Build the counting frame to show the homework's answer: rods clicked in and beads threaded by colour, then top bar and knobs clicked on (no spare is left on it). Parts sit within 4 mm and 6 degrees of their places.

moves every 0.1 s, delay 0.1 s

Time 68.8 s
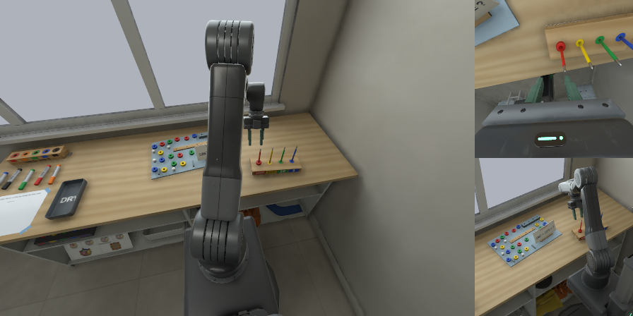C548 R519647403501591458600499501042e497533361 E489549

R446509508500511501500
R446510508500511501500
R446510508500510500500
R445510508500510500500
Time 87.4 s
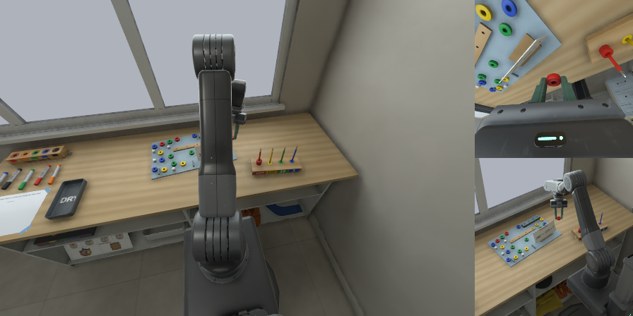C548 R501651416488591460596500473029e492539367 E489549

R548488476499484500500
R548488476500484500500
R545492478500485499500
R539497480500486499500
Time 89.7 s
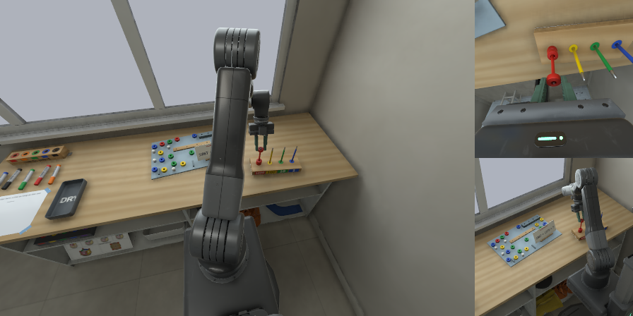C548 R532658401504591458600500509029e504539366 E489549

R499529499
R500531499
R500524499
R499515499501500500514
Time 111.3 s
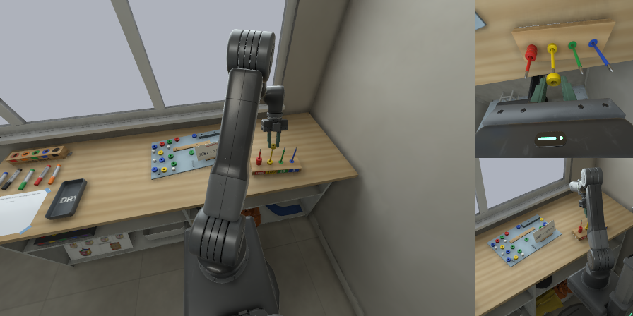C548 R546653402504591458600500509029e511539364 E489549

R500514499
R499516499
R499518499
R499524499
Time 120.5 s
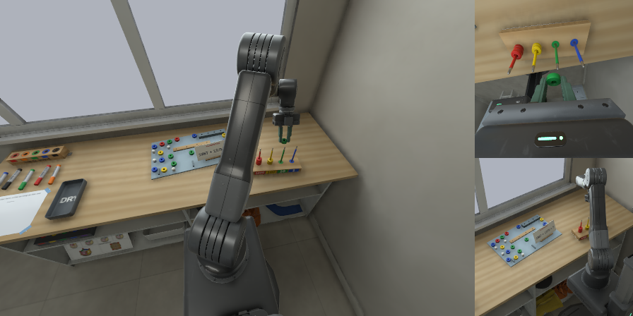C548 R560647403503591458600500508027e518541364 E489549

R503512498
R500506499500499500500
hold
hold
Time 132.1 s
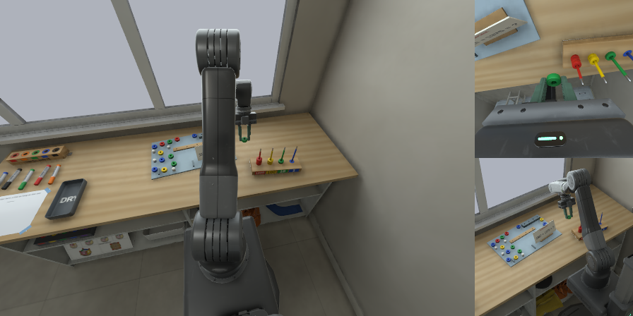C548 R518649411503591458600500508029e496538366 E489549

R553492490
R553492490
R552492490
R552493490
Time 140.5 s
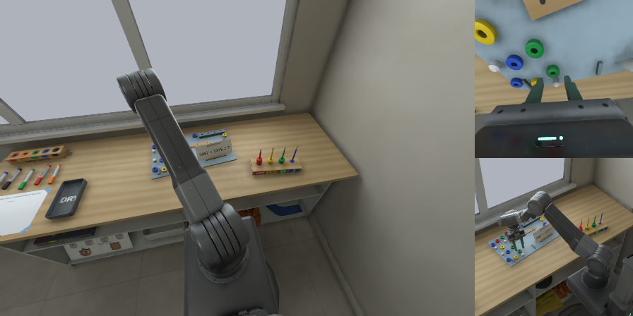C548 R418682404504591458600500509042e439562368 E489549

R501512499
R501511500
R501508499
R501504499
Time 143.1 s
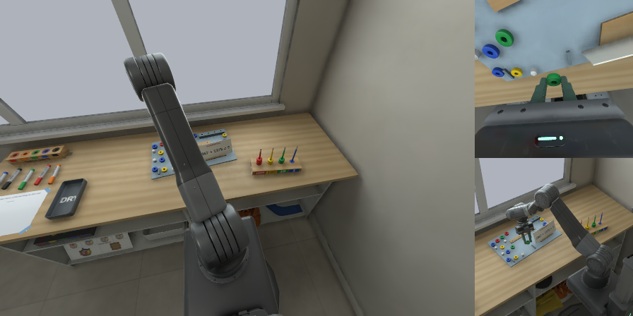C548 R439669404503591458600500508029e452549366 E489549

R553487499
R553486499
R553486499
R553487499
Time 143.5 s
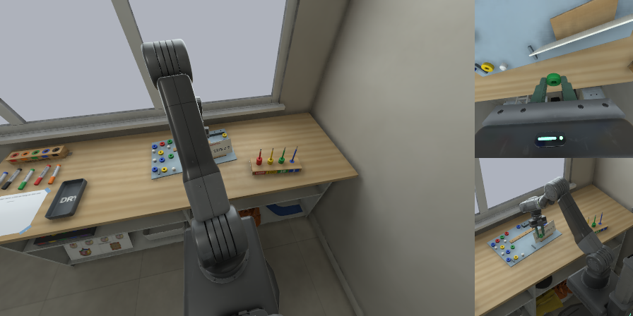C548 R462664404503591458600500508027e465542366 E489549

R553487499500500500490
R553486499500500500490
R553486499500500499490
R552487499
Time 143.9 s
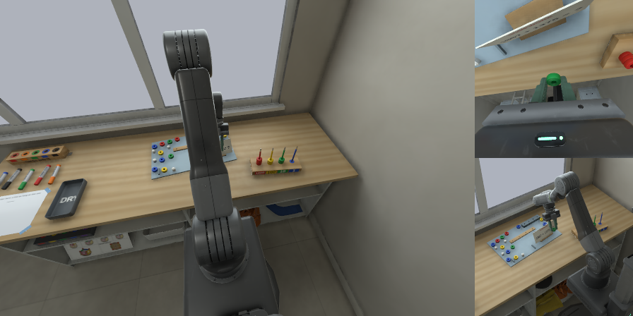C548 R486658404503591458600500508027e479538365 E489549

R552487499
R552487499
R552487499
R552486499
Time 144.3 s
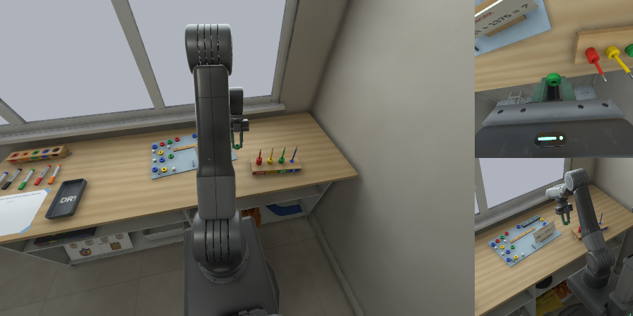C548 R509652403503591458600500508027e491535363 E489549

R552486499
R552487499
R552487499
R552487499
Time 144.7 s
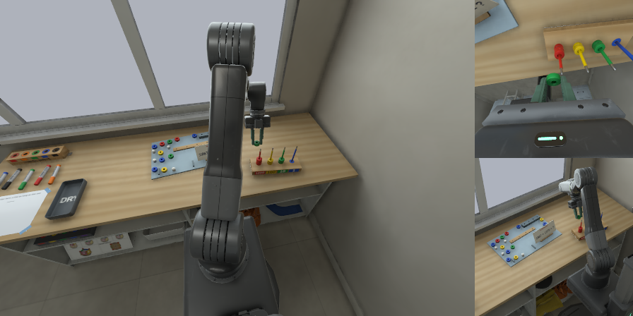C548 R532647403503591458600500508027e503535362 E489549

R552487498
R551488499
R547497499
R540508499
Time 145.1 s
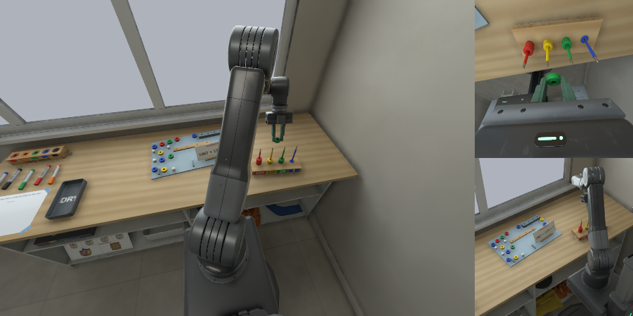C548 R555643403503591458600500508027e515538362 E489549

R524516499
R509518499
R501513498
R500507498
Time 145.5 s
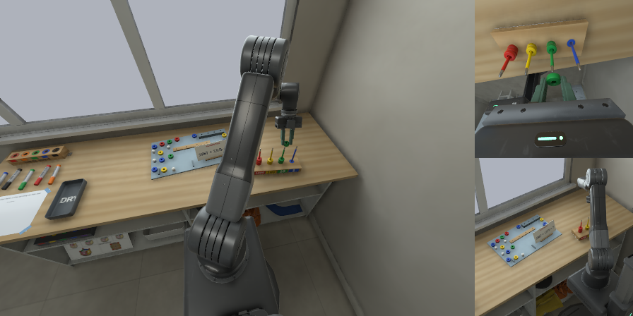C548 R562650403504590458600500508027e519542365 E489549

hold
R499500499
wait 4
R498499499
hold
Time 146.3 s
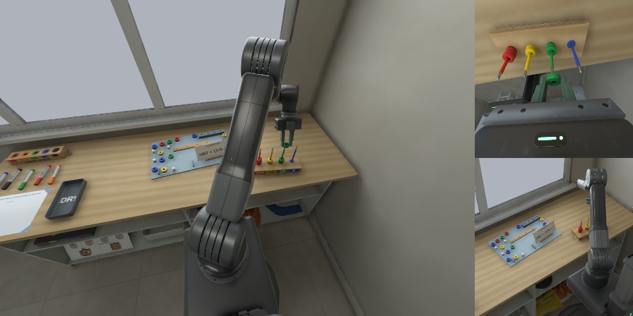C548 R562651403504591458600500508027e519543365 E489549

R498499499
hold
hold
R499504499
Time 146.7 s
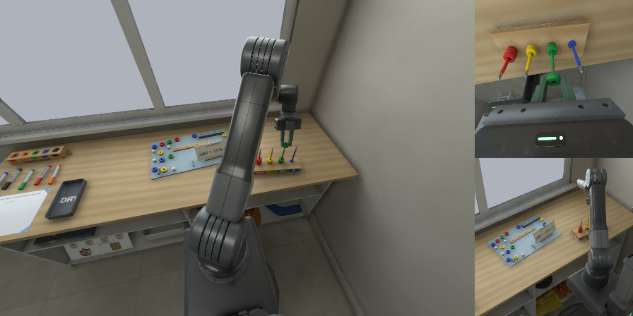C548 R561651403504591458600500508027e519542365 E489549

R499509499
R500513499
R500516499
R499520498
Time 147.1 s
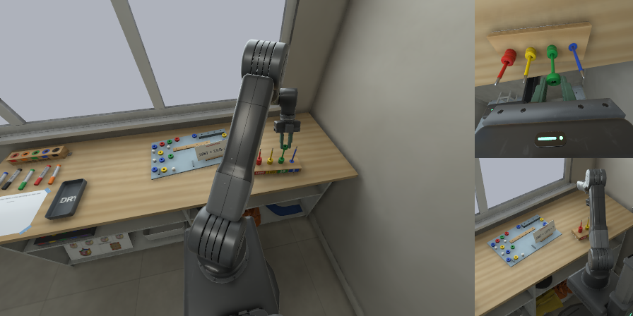C548 R561657403504590458600500508027e520545368 E489549

R499523498
R499528499
R499532499
R500525499
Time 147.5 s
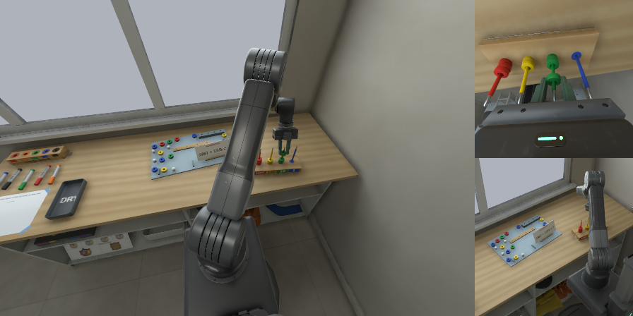C548 R561669403504590457600500508027e522552372 E489549

R500515499501500500515
R499507499
hold
hold
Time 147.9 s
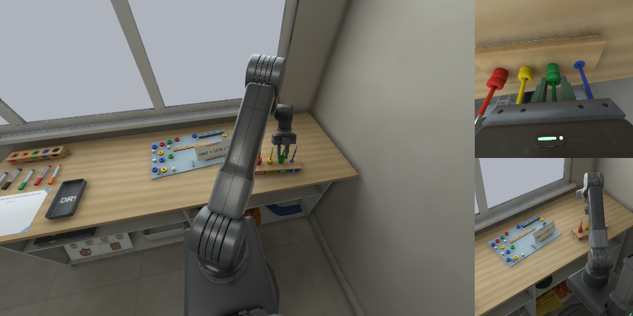C548 R561674403503591458600500508039e522555374 E489549

hold
hold
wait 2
R500492499
R500483499
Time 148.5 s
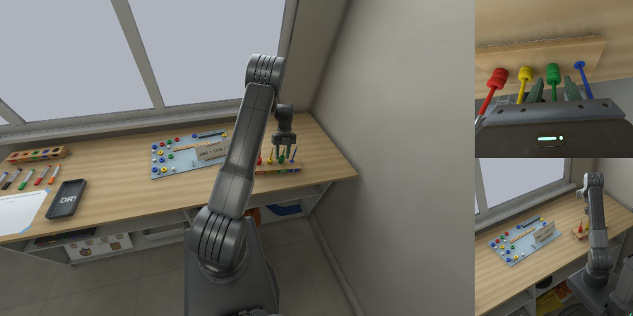C548 R561673403504591458600500508042e522554373 E489549

R499469499
R498459499
R495452499
R490451500
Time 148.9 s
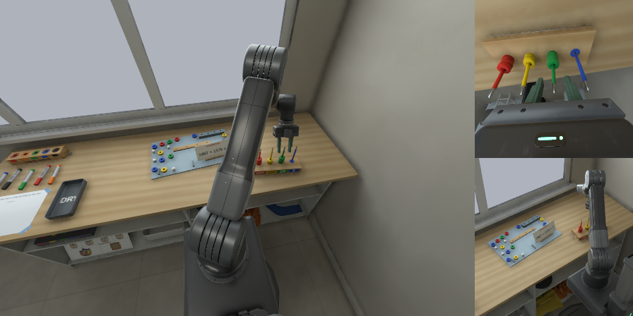C548 R561656403504591458600500508042e519544367 E489549

R478456501500501500500
R466465502499502500500
R456480503499503500500
R450495504500503500500
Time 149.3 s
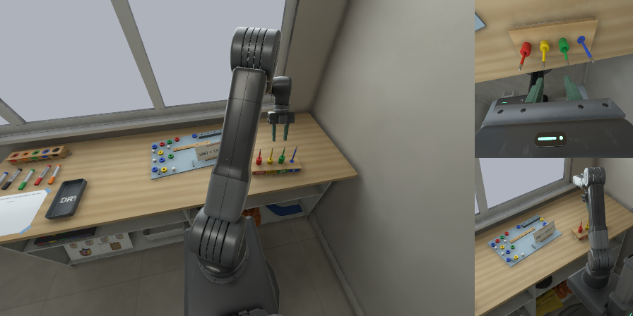C548 R547641404503591458600500505042e510536361 E489549

R448503504500503500500
R448507503500503500500
R449509503500503500500
R448509504500503501500
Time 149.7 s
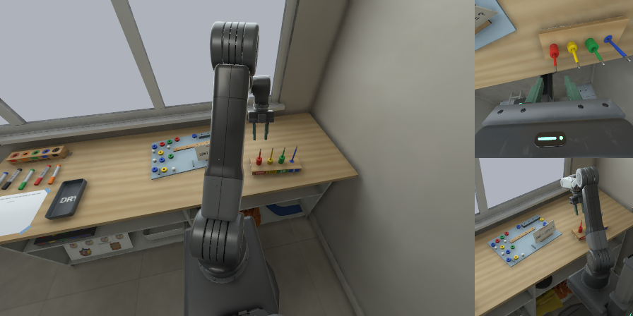C548 R524644406501591458600499501042e499534362 E489549

R448509504500504501500
R449509503500504500500
R449509503500503500500
R448509504501503501500
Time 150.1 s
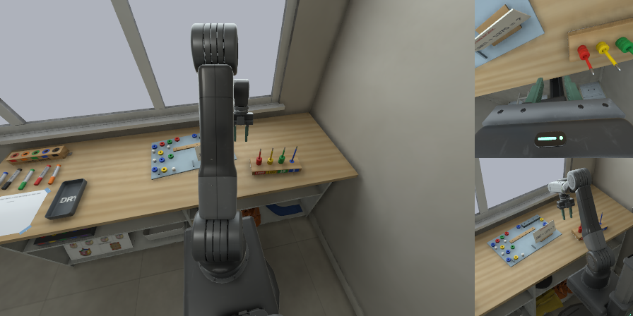C548 R501648408499590457600499496042e488536364 E489549

R449508504501503501500
R449508504500503501500
R449509504500503501500
R449509504500503500500
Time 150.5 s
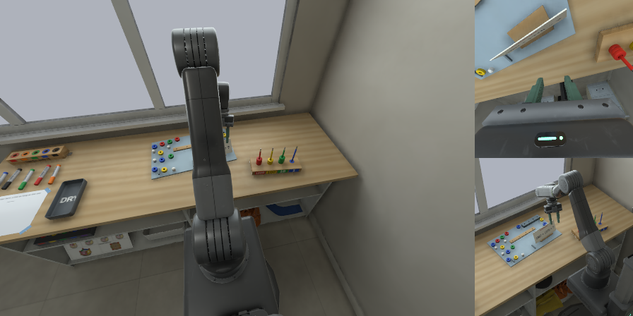C548 R479653411497591458600500491042e477539365 E489549

R449508504500503500500
R449508504500504501500
R449509504501504501500
R449509504501503500500
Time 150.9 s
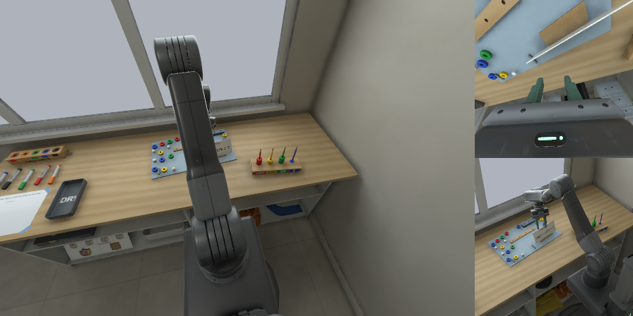C548 R456657413495591458599500486042e466543367 E489549

R449509504500503500500
R450509504500503501500
R450508504500503501500
R450509504500503501500
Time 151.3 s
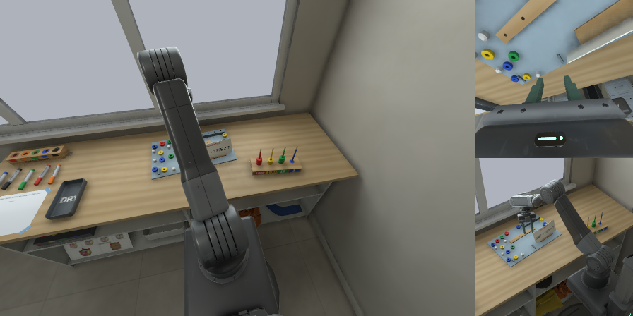C548 R433661415493591458598499482042e454550368 E489549

R451513504501503501500
R455519504501503500500
R465527503500503500500
R476532502
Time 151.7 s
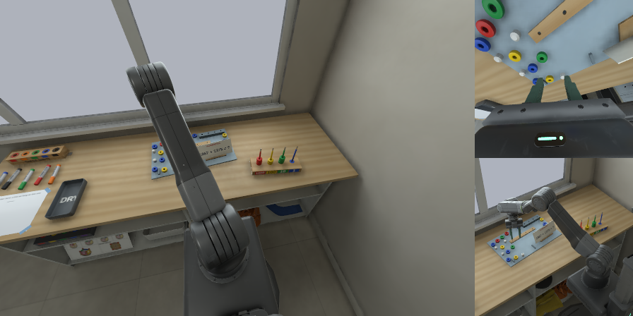C548 R414670417491591459597499478042e443561370 E489549

R487529501
R496522500
R500512500
R501506499
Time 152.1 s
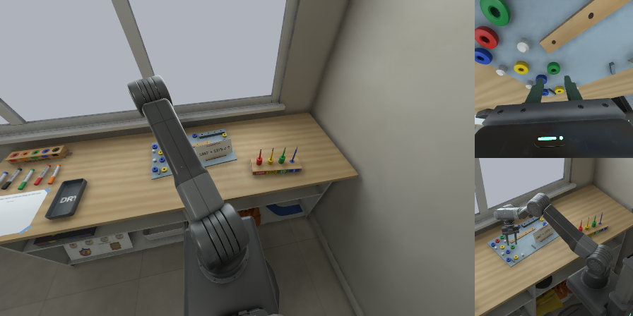C548 R410680418491591459597499477042e440569373 E489549

hold
hold
hold
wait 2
R503499500
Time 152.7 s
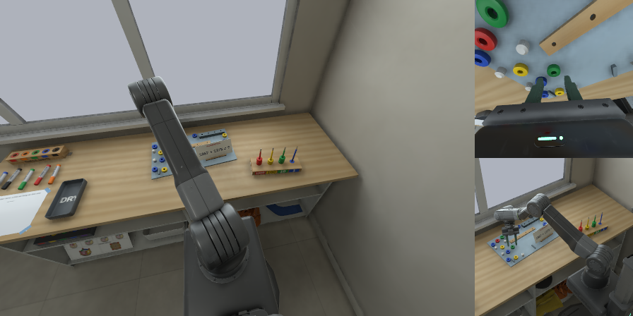C548 R410681417491591459597500477042e440569373 E489549

hold
hold
hold
R501504500
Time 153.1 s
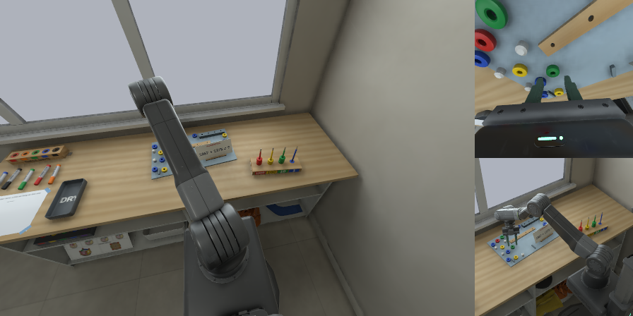C548 R410681418491591459597500477042e440569373 E489549

R501510500
R501512499
R501511499
R501508499
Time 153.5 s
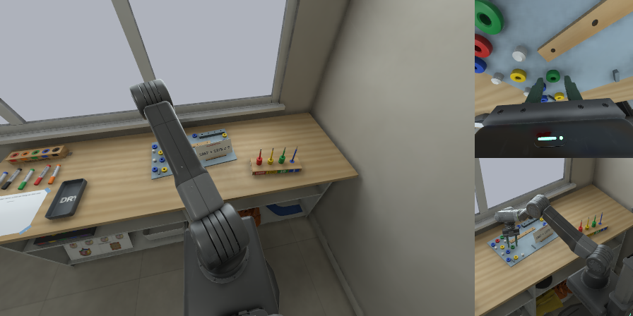C548 R410686418491591459597500477042e440573374 E489549

R501504500
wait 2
R501499499500500500460
R500499499500500500460
R500499499500500500460
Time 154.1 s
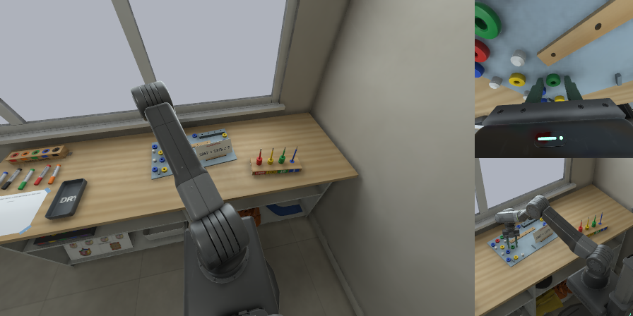C548 R410687418491591459597500477042e439573374 E489549

hold
R501499499500500500471
hold
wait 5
R501492499
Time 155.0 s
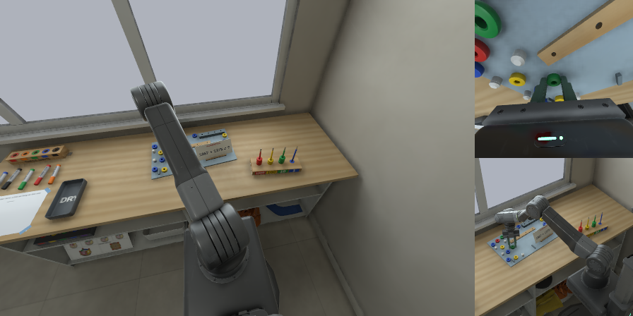C548 R410687418491591459597499477029e439573374 E489549

R502482499
R506468499
R510458499
R520454498500499500500
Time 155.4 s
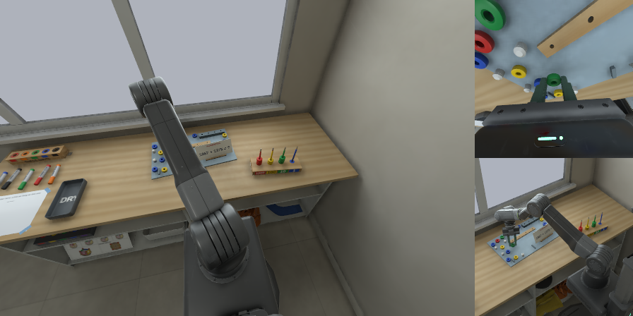C548 R412677418491591459597500477029e442564371 E489549

R530457497500498500500
R539464496500497500500
R546474495500497500500
R551483494499497500500
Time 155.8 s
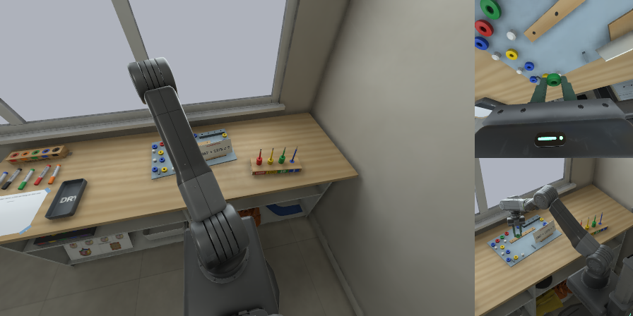C548 R426660416492591459598500480029e453550367 E489549

R554489494499497500500
R554492494500497500500
R554493494500496499500
R554494494500496499500
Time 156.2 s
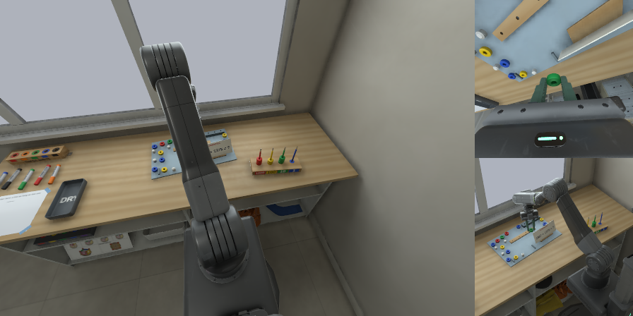C548 R449655414493591458599500485029e464543366 E489549

R555494494500497500500
R554493494500497500500
R554493494500497499500
R554494494500497499500
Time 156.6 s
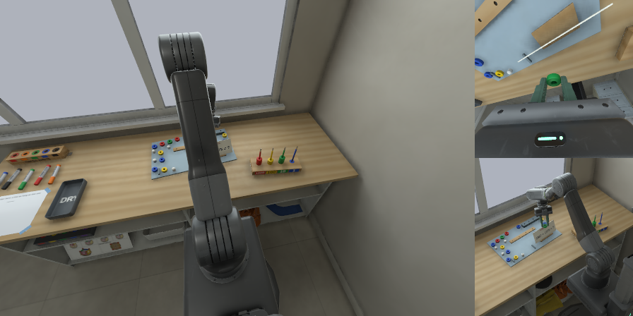C548 R473653412495591458599500490029e476539365 E489549

R554494495500496500500
R554494495500496500500
R553494494500497499500
R553493494500497499500
